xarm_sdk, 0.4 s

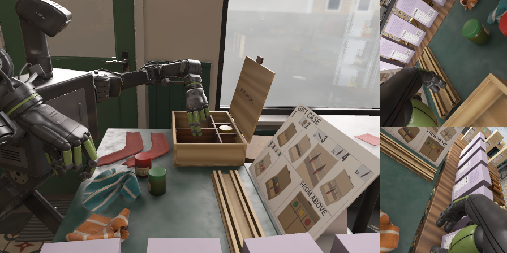R 321 -264 1051, -1 1 -100, 97 26 0, 28, tips 15 25 124, 24 69 125, 6 69 125, -10 40 66, -22 39 59. L 419 270 950, 25 7 -96, -26 97 0, 84, tips 15 3 124, 24 -96 126, 6 -96 126, -10 -40 66, -21 -39 59. Base. Camera 666 -646 1347, -27 88 -38, 95 30 4
right.set_servo_cartesian([320.8, -263.7, 1050.9, -179.8, -0.4, 105.0])
right.set_gripper_position(252)
right.move_thumb(15.2, 25.1, 124.0)
right.move_index(24.2, 68.6, 125.0)
right.move_middle(5.9, 68.6, 124.8)
right.move_ring(-9.9, 40.3, 65.9)
right.move_little(-21.6, 39.2, 59.4)
left.set_servo_cartesian([419.2, 270.3, 950.1, -180.0, 15.2, -165.2])
left.set_gripper_position(741)
left.move_thumb(15.3, 2.7, 124.4)
left.move_index(24.2, -95.7, 125.5)
left.move_middle(6.1, -96.2, 125.6)
left.move_ring(-10.0, -39.8, 65.7)
left.move_little(-21.1, -38.8, 59.4)
base.move(0.0, 0.0, 0.0)

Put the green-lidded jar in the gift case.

right.set_servo_cartesian([320.8, -263.7, 1050.7, -179.8, -0.5, 105.0])
right.set_gripper_position(251)
right.move_thumb(15.1, 25.3, 123.7)
right.move_index(24.2, 68.2, 124.8)
right.move_ring(-9.9, 40.3, 66.0)
right.move_little(-21.3, 39.0, 58.8)
left.set_servo_cartesian([398.1, 194.8, 949.7, -180.1, 15.3, -169.4])
left.set_gripper_position(737)
left.move_thumb(15.4, 2.7, 124.4)
left.move_index(24.2, -95.9, 125.5)
left.move_middle(6.1, -95.9, 125.4)
left.move_ring(-10.2, -39.9, 65.7)
left.move_little(-20.7, -38.8, 59.6)
